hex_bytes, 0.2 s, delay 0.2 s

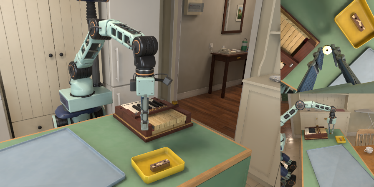R 14 363 726, 0 100 0, 6 1 -100, 25. Base. Camera 472, 0 32 95, 100 0 0

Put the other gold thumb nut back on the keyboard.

84B6F77797F87E832CFFB800800800
